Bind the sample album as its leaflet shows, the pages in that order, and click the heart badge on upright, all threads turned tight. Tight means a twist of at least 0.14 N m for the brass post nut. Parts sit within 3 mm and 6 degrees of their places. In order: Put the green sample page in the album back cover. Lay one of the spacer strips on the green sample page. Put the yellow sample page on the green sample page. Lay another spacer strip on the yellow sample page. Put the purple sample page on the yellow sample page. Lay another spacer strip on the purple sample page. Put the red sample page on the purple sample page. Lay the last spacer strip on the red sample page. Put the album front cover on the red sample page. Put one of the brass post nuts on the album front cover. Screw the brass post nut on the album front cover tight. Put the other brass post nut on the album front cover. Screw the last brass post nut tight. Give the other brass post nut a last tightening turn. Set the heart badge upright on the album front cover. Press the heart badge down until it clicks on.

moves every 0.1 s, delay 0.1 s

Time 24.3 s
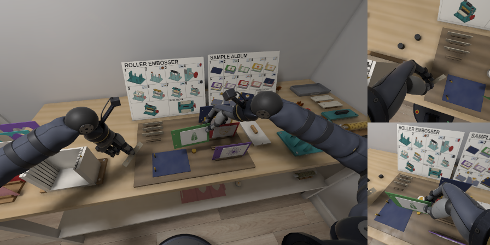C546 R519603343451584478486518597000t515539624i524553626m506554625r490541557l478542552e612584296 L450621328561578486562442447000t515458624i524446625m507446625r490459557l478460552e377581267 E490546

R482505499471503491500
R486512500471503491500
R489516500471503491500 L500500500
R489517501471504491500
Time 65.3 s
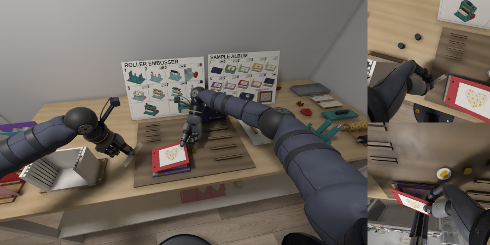C546 R499627339461513409520598506000t515540624i523555625m507554625r490543555l478542551e567578324 L450621328561578485561442447000t515459624i523447626m506447625r490457556l478459551e375576267 E490546

R500505500
hold
hold
hold
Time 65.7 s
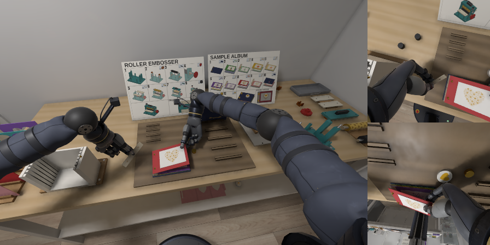C546 R499629339461514409520598506000t515540624i523555625m507554625r490543555l478542551e566579323 L450621328561578485561442447000t515459624i523447626m506447625r490457556l478459551e375576267 E490546

R499498499501500498500
R498497499501500496500t500512496i499495498m499494497
R499497499501499496500t500504499i500498499m500498499
R500499499501498498500t500499500i500501500m500501500
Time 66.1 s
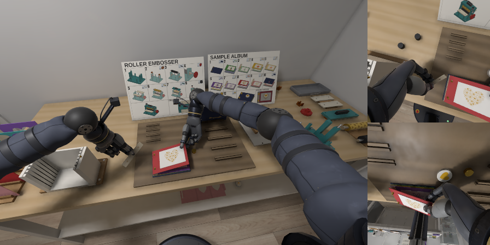C546 R498628339462516409523597507000t515540625i523555625m507554625r490543555l478542551e566578324 L450621328561578485561442447000t515459624i523447626m506447625r490457556l478459551e375576267 E490546

R503500500502495500500t500498500i500502500m500502500
R507501500504491500500t500497500i500503500m500503500
R511501500506487501500t500496500i500504500m500504500e499490503
R513501499506483501500t500494500i500505500m500506500r500498504l501499504e497490503
